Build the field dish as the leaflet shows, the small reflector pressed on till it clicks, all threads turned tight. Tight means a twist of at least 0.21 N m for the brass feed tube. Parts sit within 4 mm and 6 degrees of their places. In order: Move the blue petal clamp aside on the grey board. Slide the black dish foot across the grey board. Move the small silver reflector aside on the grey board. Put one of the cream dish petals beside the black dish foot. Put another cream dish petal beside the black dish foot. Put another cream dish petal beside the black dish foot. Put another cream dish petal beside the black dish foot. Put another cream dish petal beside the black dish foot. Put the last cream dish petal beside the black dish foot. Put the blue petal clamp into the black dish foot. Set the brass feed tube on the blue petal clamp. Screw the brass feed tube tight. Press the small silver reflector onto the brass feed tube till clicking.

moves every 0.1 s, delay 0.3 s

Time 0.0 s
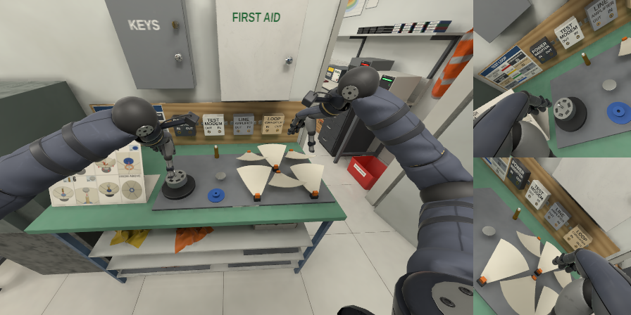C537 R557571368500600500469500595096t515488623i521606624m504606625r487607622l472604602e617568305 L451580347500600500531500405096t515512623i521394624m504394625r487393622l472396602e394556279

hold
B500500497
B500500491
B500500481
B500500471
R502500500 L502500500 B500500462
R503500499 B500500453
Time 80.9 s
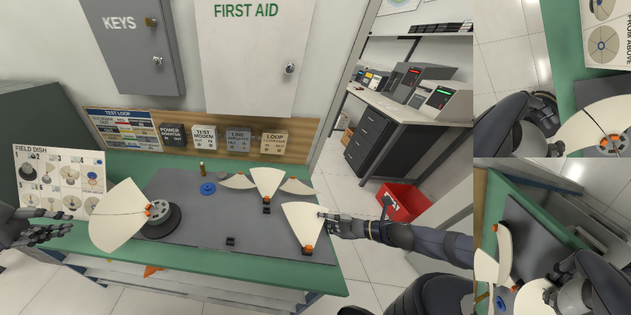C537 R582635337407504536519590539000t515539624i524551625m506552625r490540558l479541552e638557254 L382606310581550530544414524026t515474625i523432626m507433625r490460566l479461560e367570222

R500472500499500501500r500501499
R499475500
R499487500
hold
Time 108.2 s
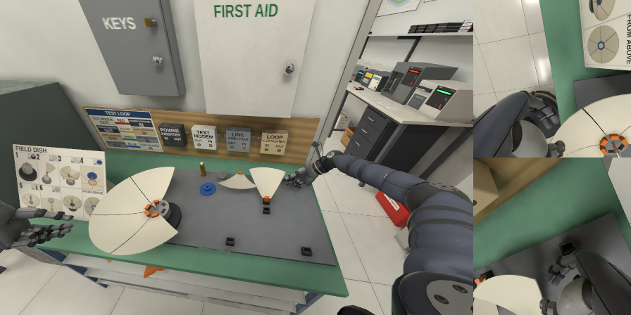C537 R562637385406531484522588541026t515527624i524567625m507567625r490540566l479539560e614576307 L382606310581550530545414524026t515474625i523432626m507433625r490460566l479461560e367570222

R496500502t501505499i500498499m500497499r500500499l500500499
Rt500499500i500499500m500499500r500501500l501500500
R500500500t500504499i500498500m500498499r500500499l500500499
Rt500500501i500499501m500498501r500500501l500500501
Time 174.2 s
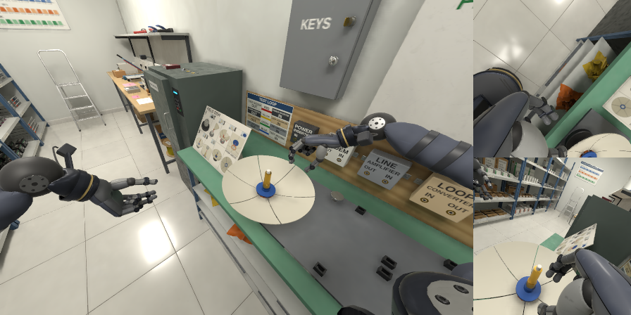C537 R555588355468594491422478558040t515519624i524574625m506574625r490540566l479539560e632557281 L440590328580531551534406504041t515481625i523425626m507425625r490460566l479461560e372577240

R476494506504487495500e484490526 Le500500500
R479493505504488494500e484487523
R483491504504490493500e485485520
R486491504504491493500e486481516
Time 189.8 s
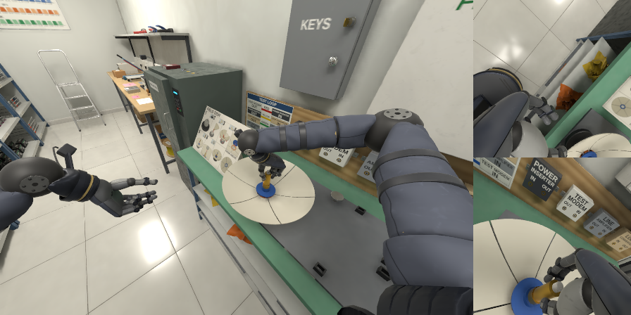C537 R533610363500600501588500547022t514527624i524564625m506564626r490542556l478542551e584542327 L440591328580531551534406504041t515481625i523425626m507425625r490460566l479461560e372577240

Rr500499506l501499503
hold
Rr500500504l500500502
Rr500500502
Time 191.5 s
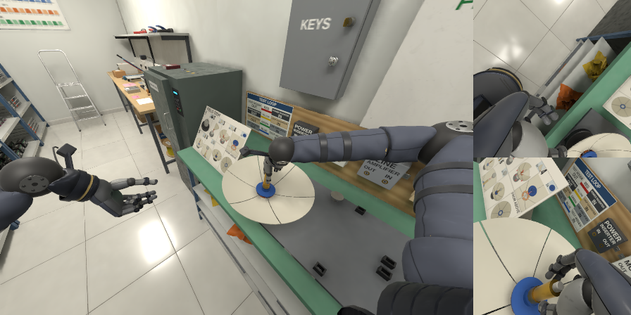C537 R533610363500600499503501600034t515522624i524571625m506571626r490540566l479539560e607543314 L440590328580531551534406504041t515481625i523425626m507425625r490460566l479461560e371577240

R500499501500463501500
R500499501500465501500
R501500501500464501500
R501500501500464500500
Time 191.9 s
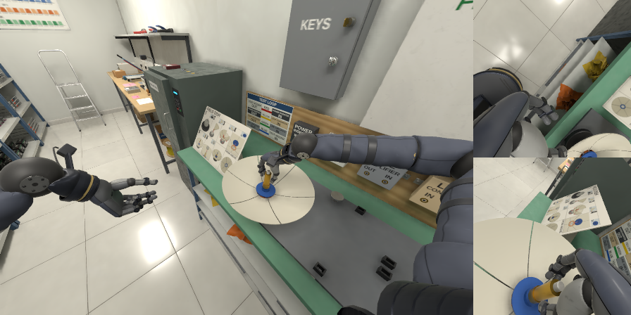C537 R533610363501600500440501580034t515522624i524571625m506571626r490540566l479539560e617546306 L440591328580531551534406504041t515481625i523425626m507425625r490460566l479461560e371577240

R500500501500463500500
R499500500500458501500
R499500500500454501500
R500500500500450500500
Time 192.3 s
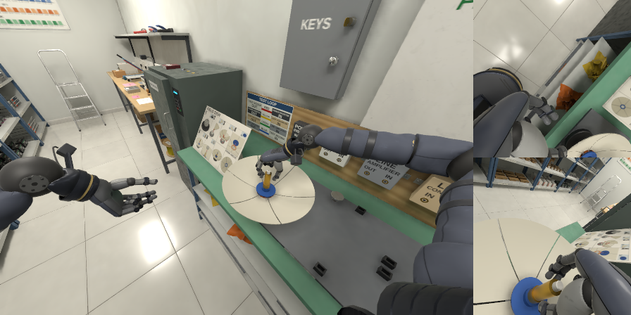C537 R533610363500600500411500545034t515522624i524571625m506571626r490540566l479539560e616548307 L440590328580531551534406504041t515481625i523425626m507425625r490460566l479461560e372577240

R500500500500448500500e464503529
R499500500500446500500
R499500500500446500500e455498527
R500501499500446499500
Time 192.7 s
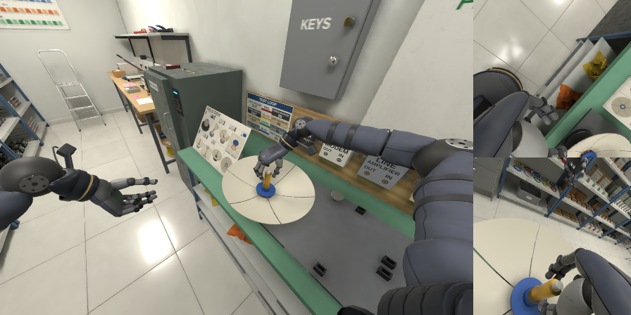C537 R533610363500600500404500473034t515522624i524571625m506571626r490540566l479539560e607552315 L440590328580531551534406504041t515481625i523425626m507425625r490460566l479461560e372577240

R500500500500448499500
R500500500500466499500
hold
R502500500501498499500
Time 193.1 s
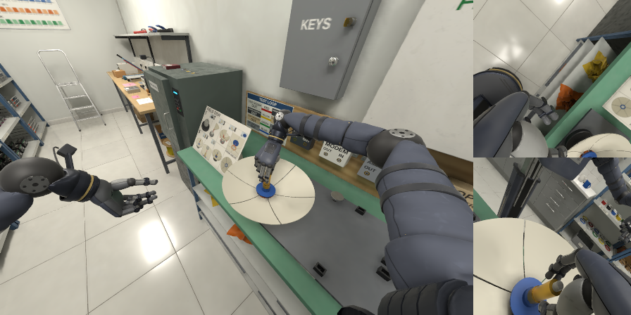C537 R533610363499600500443499418034t515522624i524571625m506571626r490540566l479539560e589552326 L440591328580531551534406504041t515481625i523425626m507425625r490460566l479461560e372577240

Rt500504500i500497500m500496500
Rt500505500i500495500m500494500
R500499500500500499500t500505500i500495500m500494500
Rt500505500i500495500m500494500
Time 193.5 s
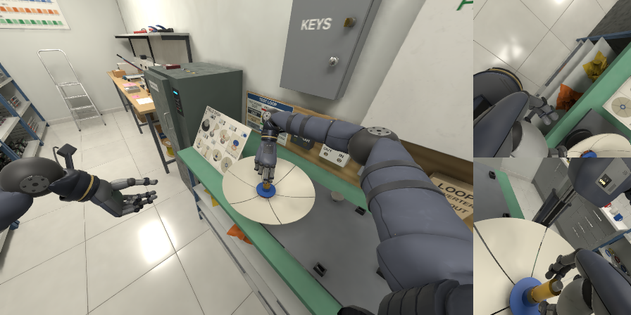C537 R533610363499600500480499402034t515522624i524571625m506571626r490540566l479539560e583553329 L440591328580531551534406504041t515481625i523425626m507425625r490460566l479461560e372577240

R500500500t500504500i500495500m500494500
Rt500504500i500495500m500494500
Rt500501500i500499500m500498499
Rt501508498i499497499m500495498r500500499l500500499
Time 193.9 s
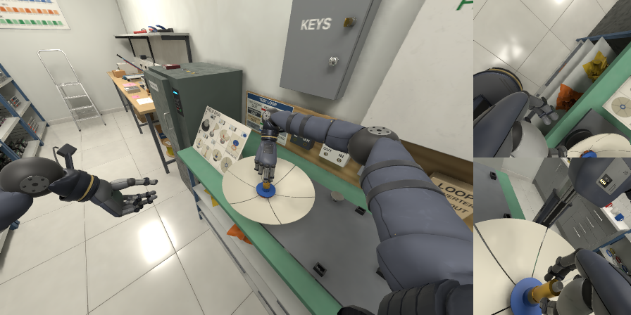C537 R533610363500600500480500402022t515528624i524565625m506564626r490540566l479539560e583553329 L440591328580531551534406504041t515481625i523425626m507425625r490460566l479461560e372577240

Rt502516495i498494498m499492496r500500497l500500497
Rt502521493i498490497m499489495
R500500500500502500500r500500497l501500497
R500500500500520500500t502520493i499489496m500488495r500500497l501501498e514497494
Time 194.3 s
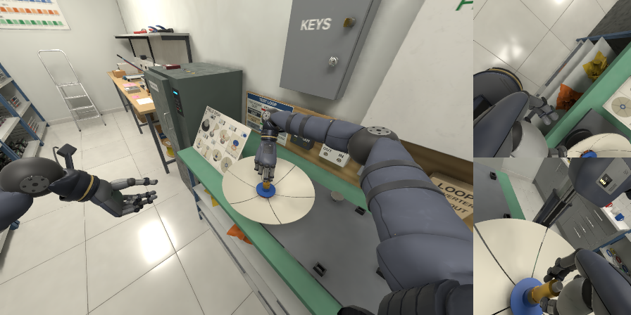C537 R533610363500600500480500402019t515529625i524563626m507563626r490540565l479539559e582553329 L440591328580531551534406504041t515481625i523425626m507425625r490460566l479461560e372577240

R500500500501541500500r500500497l501501498
R501500500501552500500r500500497l500500498
R501500500500554501500i498491497r500500497l500500498e545500476
R501500500500555501500
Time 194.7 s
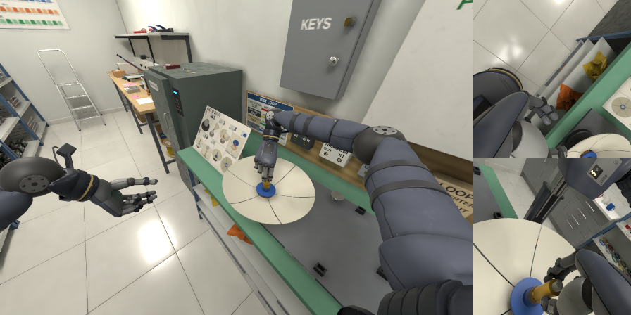C537 R533609363500600500461500408017t515530624i524562625m506562626r490540561l479540555e585552328 L440590328580531551534406504041t515481625i523425626m507425625r490460566l479461560e372577240

R501500500500555500500r500501498l500501498e541496470
R500499500500552500500
R500499500501549501500e527491474
R500499500501544501500r499501499l500501499
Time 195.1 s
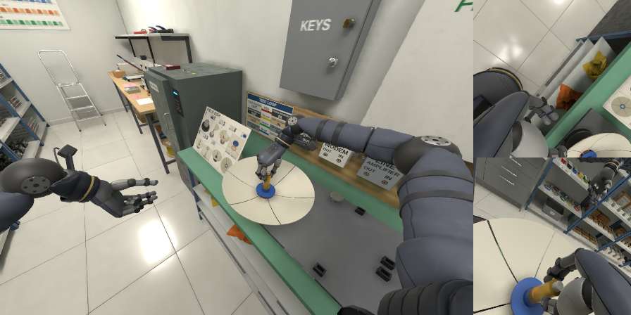C537 R533611363501600500407501464017t514530624i524562625m507562626r491540558l479540553e603553319 L440591328580531551534406504041t515481625i523425626m507425625r490460566l479461560e372578240

R500499500501539501500
R500499500500536500500e509491489
R500500500500535500500t503520493r500501499
R500500500500535500500e501498498
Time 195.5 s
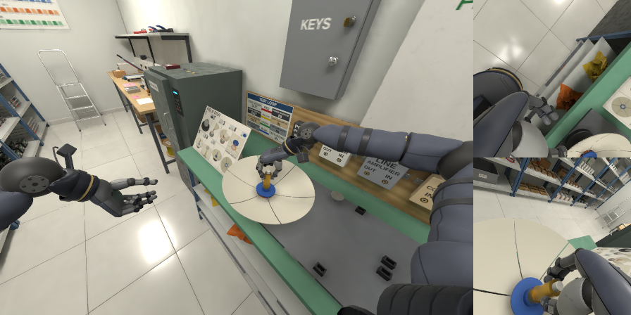C537 R533610363500600500405500532017t514530624i524562625m507562626r490541557l478541551e615549308 L440590328580531551534406504041t515481625i523425626m507425625r490460566l479461560e372577240

R500499500500535500500
R500499500500537500500
R499499500500541500500
R499499500500545500500
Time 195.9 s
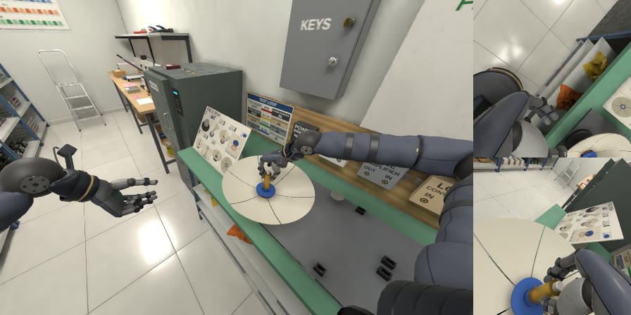C537 R533610363500600500429500570017t514530624i524562625m507562626r490542556l478541551e617547305 L440591328580531551534406504041t515481625i523425626m507425625r490460566l479461560e372577240

R499499500500549500500e471490526
R499499501500553500500
R499499501500555499500e454490532
R499499501499555499500
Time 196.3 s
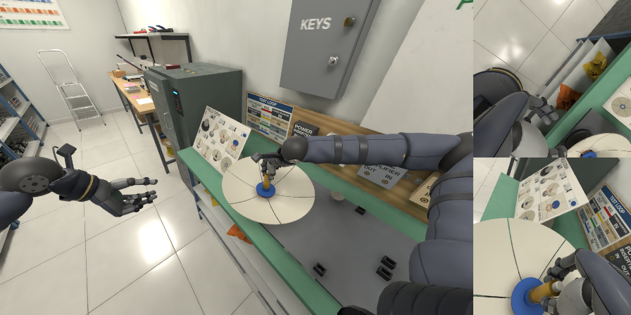C537 R533610363499600500490500599017t514530624i524562625m507562626r490542556l478541551e612545310 L440590328580531551534406504041t515481625i523425626m507425625r490460566l479461560e371577240

R500499501499554499500t504521493r500501499e453497525
R500499500499551499500t504516495i499494498m499491496r500501500
R499499500500532499500t501506499i500498500m500497499
R499499500500512500500t500499500i500501500m500501500r500499500
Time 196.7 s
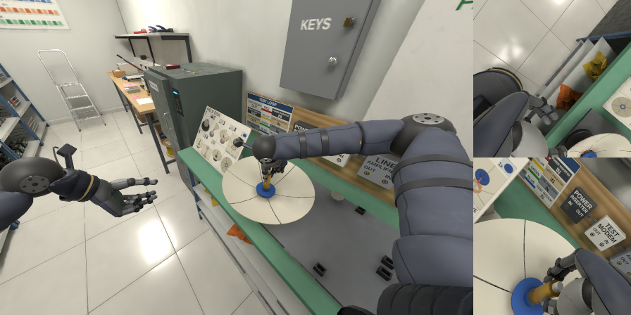C537 R533610363499600500565500576017t514530624i524561625m507562626r490542556l478541551e595542322 L440591328580531551534406504041t515481625i523425626m507425625r490460566l479461560e372577240

R500499500t500498500i500502500m500502500
Rt501497500i500503500m500503500
Rt501497500i500505500m500504500
Rt501494500i500507500m500507500r500498503l500500503
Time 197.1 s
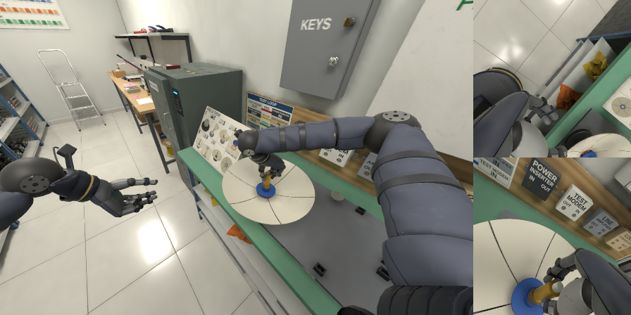C537 R533610363500600501589500546020t513528624i524562625m507563626r490542556l478541551e584543327 L440591328580531551534406504041t515481625i523425626m507425625r490460566l479461560e372577240

Rt501497500r500499506l500499503
Rm500503499r500499505l501498506
hold
Rr500500502l500500503
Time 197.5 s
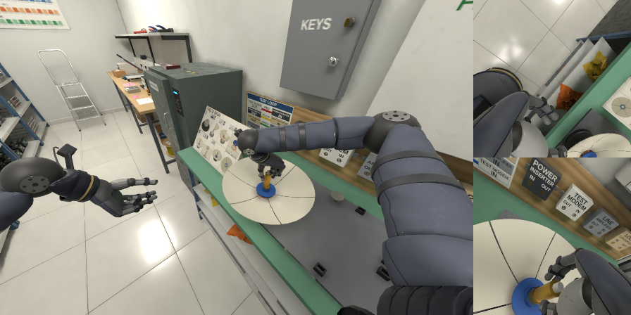C537 R533610363500600501589500546031t514523624i524569625m507569626r490540558l478541553e585543327 L440591328580531551534406504041t515481625i523425626m507425625r490460566l479461560e372577240

Rr500500502l500500502
Rr500500502l500500502
Rr500500502
Rr500500502
R500500500500497500500r500500502
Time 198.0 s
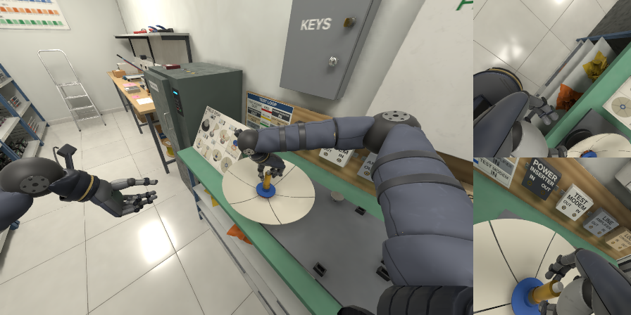C537 R533610363500600500589500546033t515523624i524571625m507571625r490540564l479540559e584543327 L440591328580531551534406504041t515481625i523425626m507425625r490460566l479461560e372577240

R500500500500478500500
R500500500500457500500e530495485
R501499499500448500500
R501499499500446500500
R501499500500446500500e544506471
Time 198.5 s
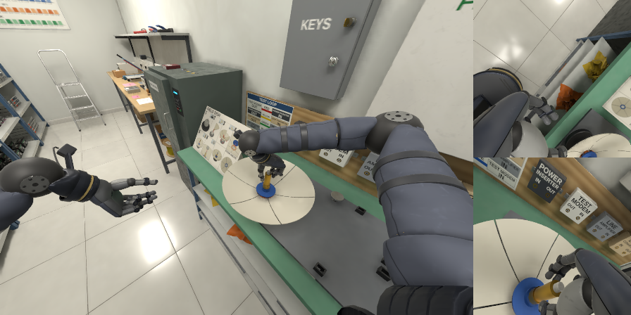C537 R533610363500600500586500551033t515523624i524571625m507571625r490540566l479540559e587543326 L440591328580531551534406504041t515481625i523425626m507425625r490460566l479461560e372577240

R501500500500447501500
R500499500500449501500
R500499500501453501500e526508476
R500499500501457501500
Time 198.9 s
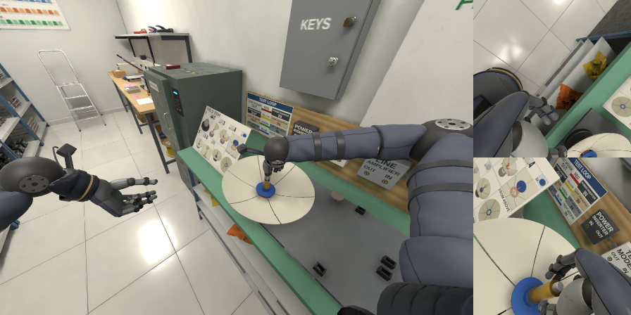C537 R533610363501600499516501599033t515523624i524571625m507571625r490540566l479540559e604543316 L440590328580531551534406504041t515481625i523425626m507425625r490460566l479461560e371577240

R501500500500461501500
R501500501499463501500
R500499501500464501500
R500499501500465501500
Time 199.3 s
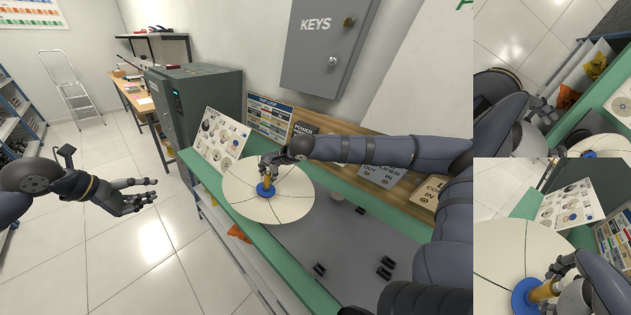C537 R533610363501600500455501589033t515523624i524571625m507571625r490540566l479540559e616546306 L440590328580531551534406504041t515481625i523425626m507425625r490460566l479461560e371577240

R500500501500464501500
R500500501500461500500
R500500500500456500500
R499500500500452501500
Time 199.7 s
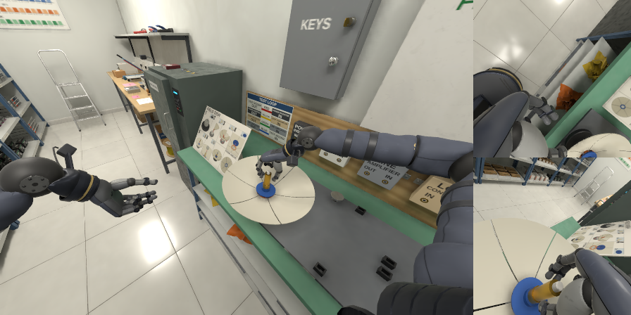C537 R533610363501600500412501547033t515523624i524571625m507571625r490540566l479540559e617549306 L440591328580531551534406504041t515481625i523425626m507425625r490460566l479461560e372577240

R499500500500449501500e468504528
R499500500500447500500
R499500500500446500500e456500529
R500501499500446499500
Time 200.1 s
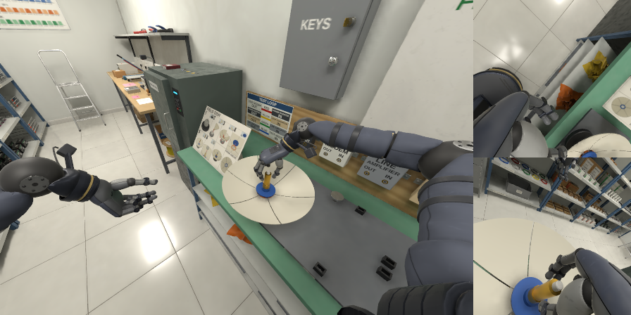C537 R533610363500600500401500485033t515523624i524571625m507571625r490540566l479540559e609552313 L440591328580531551534406504041t515481625i523425626m507425625r490460566l479461560e372577240

R500499500501446499500
R500500500500454499500e462497516
R501500500500474499500
R501499500
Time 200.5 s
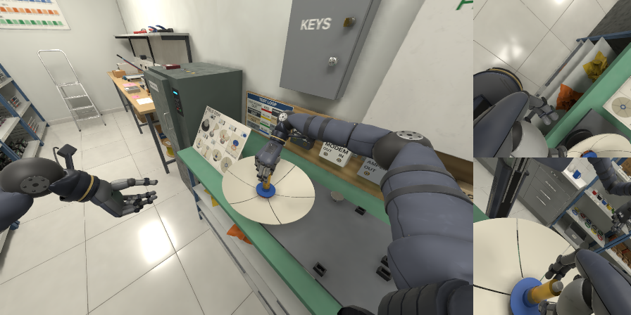C537 R533610363499600500442500419033t515523624i524571625m507571625r490540566l479540559e592553325 L440591328580531551534406504041t515481625i523425626m507425625r490460566l479461560e372577240

hold
Rt500505500i500495500m500495500
hold
Rt500505500i500495500m500495500
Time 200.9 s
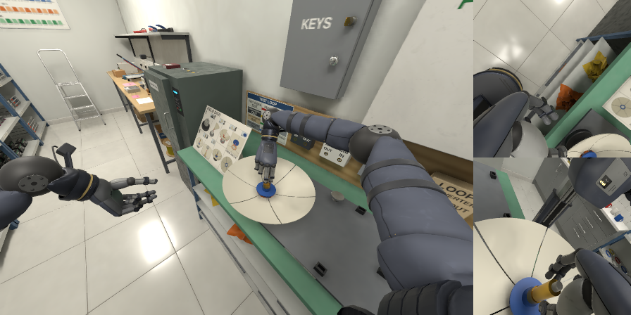C537 R533609363499600500481500402033t515523624i524571625m507571625r490540566l479540559e583552329 L440590328580531551534406504041t515481625i523425626m507425625r490460566l479461560e372577240

Rt500504500i500495500m500495500
Rt500504500i500495500m500495500
Rt500499500i500495500m500495500
Rt501503499i499499499m499499499
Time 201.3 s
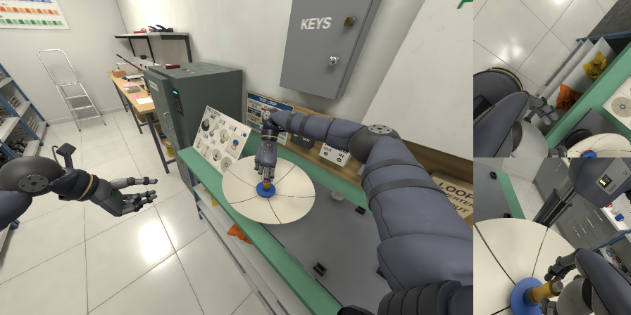C537 R533609363500600500481500402024t515527624i524566625m507566625r490540566l479540559e582552329 L440590328580531551534406504041t515481625i523425626m507425625r490460566l479461560e372577240

Rt501511497i499496498m499496498r500500498l500500499
Rt502519494i498493497m499493496r500500497l500500497
Rt502520493i498491497m500492496l501500497
R500500500500508500500t502519494i498490497m500491496r500500497
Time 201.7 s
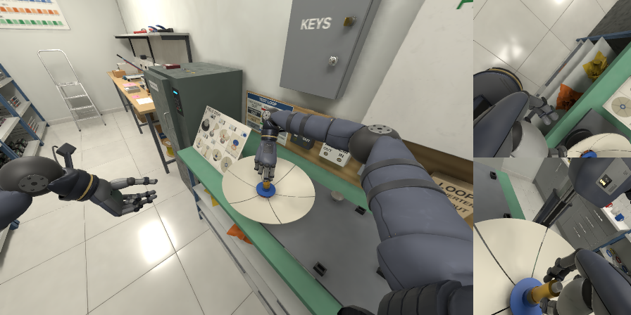C537 R533609363500600500481500402020t515528624i524563625m506563625r490540566l479540559e582552329 L440590328580531551534406504041t515481625i523425626m507425625r490460566l479461560e372577240

R500500500500529500500r500500497l501501498
R500499500500547500500l500500498e537501484
R501499500500553500500r500500497l500500498
R501500500500554500500l500500498e545496473
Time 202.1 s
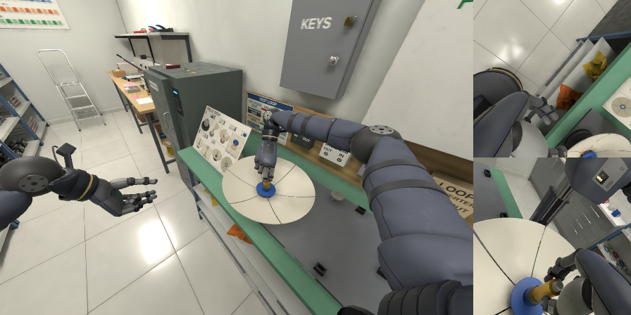C537 R533609363500600500471500404017t515531624i524563625m506563625r490540562l479540556e583552329 L440590328580531551534406504041t515481625i523425626m507425625r490460566l479461560e372577240

R500499500500555500500r500501497l500501498
R500499500501554500500
R500499500501550501500
R500499500501547501500r499501499l500501498e524490476
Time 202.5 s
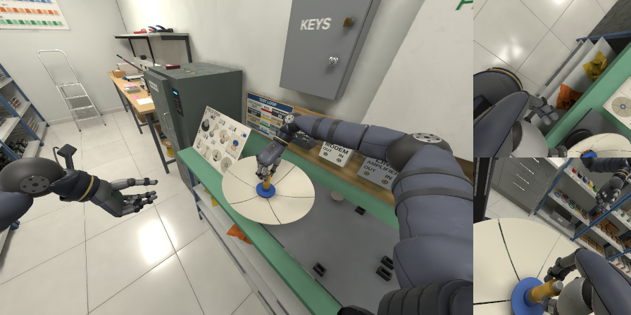C537 R533610363501600500412501453017t514531624i524563625m506563625r491540559l479540553e600552321 L440591328580531551534406504041t515481625i523425626m507425625r490460566l479461560e371577240

R500499500500542501500
R500499500500538501500
R500499500500536500500r500501499e505490492
R499499500500535500500
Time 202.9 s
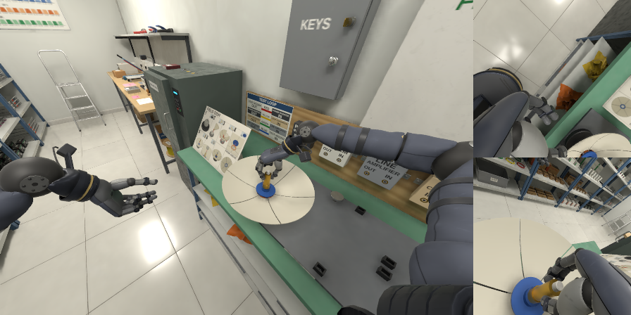C537 R533610363501600500403501525017t514531624i524563625m506563625r490541557l478541552e614550309 L440591328580531551534406504041t515481625i523425626m507425625r490460566l479461560e371577240

R499499500500535500500e497490501
R500499500500536500500
R500499501500538500500
R500499501500541500500
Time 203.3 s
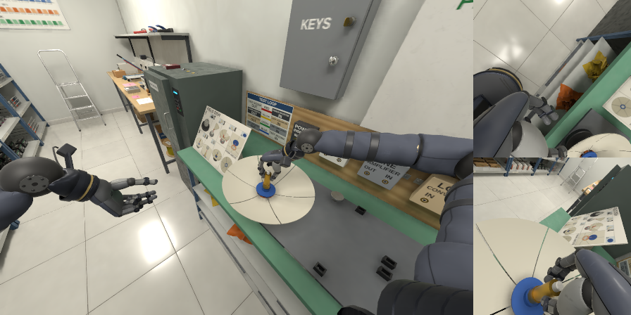C537 R533610363500600500429500570017t514530624i524562625m506563625r490542556l478542551e617546305 L440590328580531551534406504041t515481625i523425626m507425625r490460566l479461560e372577240

R499499501500545499500e474489523
R499499501500550499500
R500499501500554500500e457486530
R500499501500555500500
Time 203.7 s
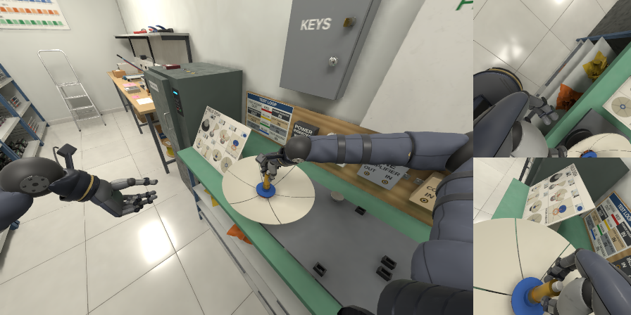C537 R533610363500600500479500598017t514530624i524562625m506563625r490542556l478542551e613544309 L440591328580531551534406504041t515481625i523425626m507425625r490460566l479461560e372577240

R500499501500555499500e453492526
R500499501499555499500
R500499500499546499500t502512497i499495499m500495499
R500499500499526499500t501502500i500499500m500499500
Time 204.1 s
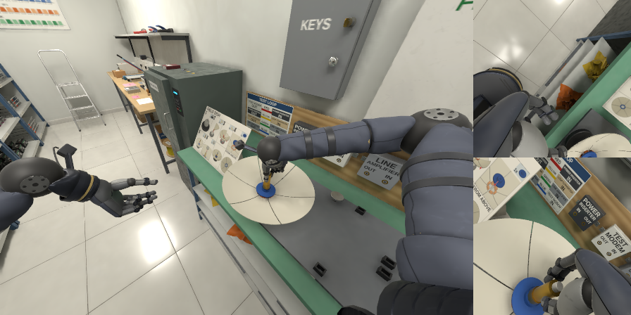C537 R533610363499600500546500589017t514530624i523562625m506562625r490542556l478542551e597539320 L440591328580531551534406504041t515481625i523425626m507425625r490460566l479461560e372577240

Rt501499500i500501500m500501500
Rt501498500i500503500m500502499
Rt501497500i500504500m500503500
R500500500500500500500t501495500i500506500m500506500r500499501l500499501
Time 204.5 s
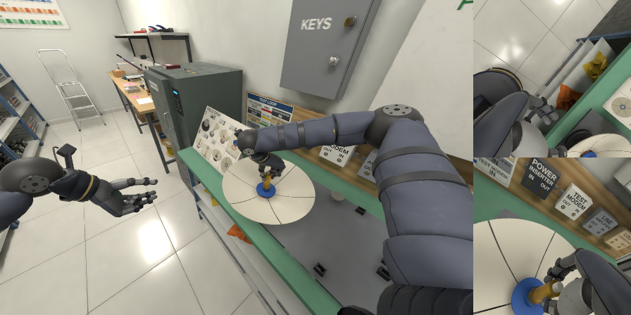C537 R533610363500600500589500545019t512529624i524562625m506563625r490542556l478542551e583539327 L440591328580531551534406504041t515481625i523425626m507425625r490460566l479461560e372577240

Rt501496500i500505500r500497503
Rt501497500i500504500m500504500r500499506l500498505
Rt501499500r500499505
hold
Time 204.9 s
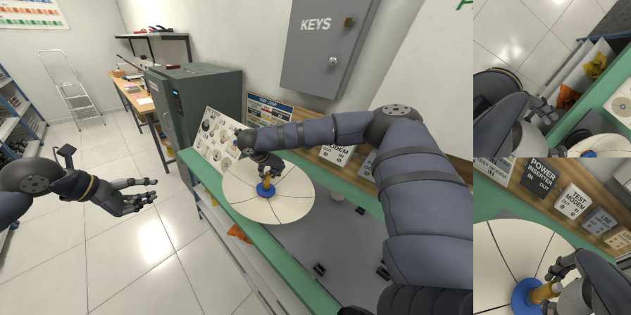C537 R533610363500600500589500545029t514524624i524568625m506568625r490541557l478541551e583539327 L440591328580531551534406504041t515481625i523425626m507425625r490460566l479461560e372577240

Rr500500502l501499503
Rr500500502l501499503
Rr500500502
Rr500500502l500500502
Rr500500502
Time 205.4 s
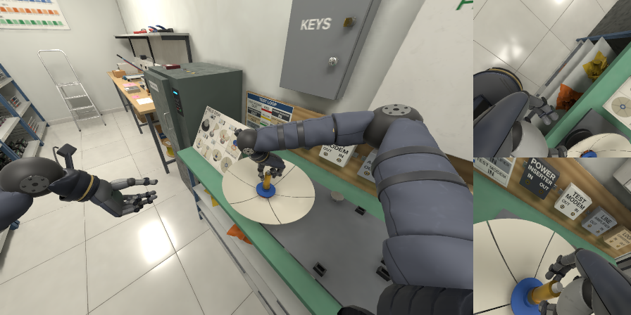C537 R533610363500600500589500545033t514523624i524571625m506571625r490540563l478539556e583539327 L440591328580531551534406504041t515481625i523425626m507425625r490460566l479461560e372577240

R500500500500492500500
R500500500500471500500e519495491
R500500500500453500500
R501499499500447501500
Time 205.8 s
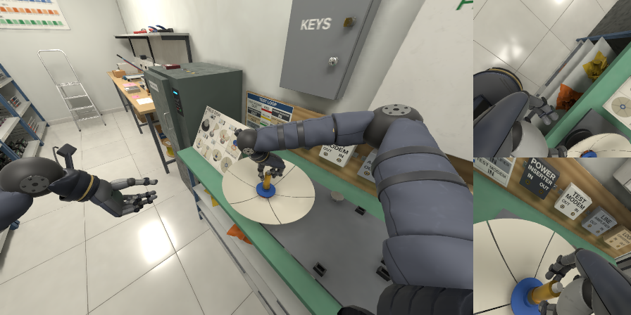C537 R533610363500600500589500546033t514523624i524571625m506571625r490540566l479539559e583539327 L440591328580531551534406504041t515481625i523425626m507425625r490460566l479461560e372577240

R501499499500446501500e547504473
R501500499500445500500
R500500499500446500500
R500500500501450501500e534511472
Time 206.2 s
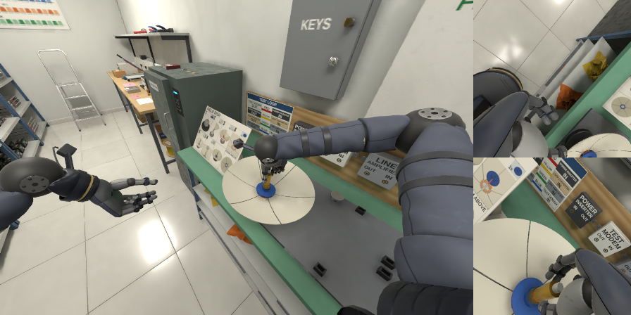C537 R533610364500600499541501591033t515523624i524571625m506571625r490540566l478539559e595539321 L440591328580531551534406504041t515481625i523425626m507425625r490460566l479461560e372577240

R500499500501454501500
R500499500500458501500
R500500501500462501500
R500500501500465501500
